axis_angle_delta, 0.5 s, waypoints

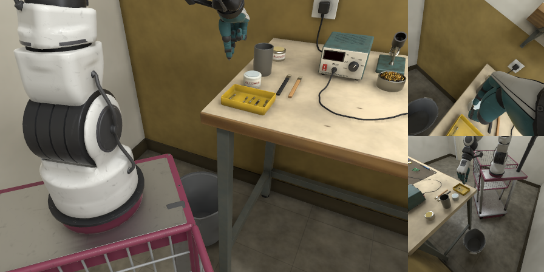R 575 -482 993, 1 -1 -100, 81 -59 2, 5, tips 15 33 125, 16 61 126, 6 44 67, -10 41 60. Camera -194 -189 1320, 78 -21 -60, -29 -96 -4

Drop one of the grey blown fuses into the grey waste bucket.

position: 17.6 8.0 0.6; rotation: 0.02 0.03 -1.00 7.2; gripper: 0.0; thumb: 0.1 0.6 -0.2; index: 0.1 -0.6 -0.2; middle: 0.0 0.0 0.0; ring: 0.0 0.0 0.0
